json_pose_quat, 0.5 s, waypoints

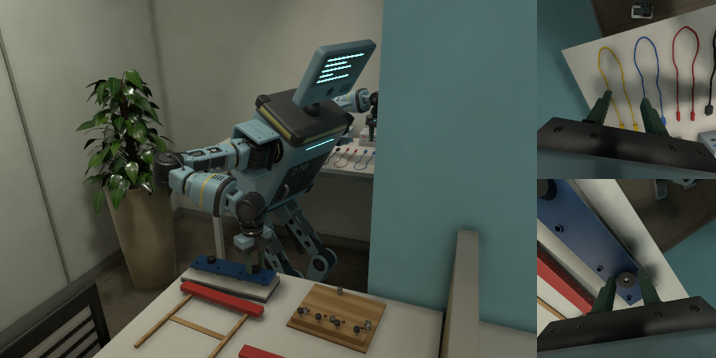R 312 -496 814, 0 0 -100, 9 100 0, 38. L 114 521 931, -1 1 -100, -99 13 1, 50. Base. Camera 1120 -1198 1547, -67 64 -38, 71 71 -5
{"right": {"position": [0.312, -0.496, 0.814], "rotation": [0.001, 0.045, 0.999, 0.002], "gripper": 0.038}, "left": {"position": [0.114, 0.521, 0.931], "rotation": [0.001, 0.658, -0.753, -0.005], "gripper": 0.050}, "base": [0.000, 0.000, 0.000]}

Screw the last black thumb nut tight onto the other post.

{"right": {"rotation": [0.001, 0.351, 0.936, 0.000], "gripper": 0.017}}
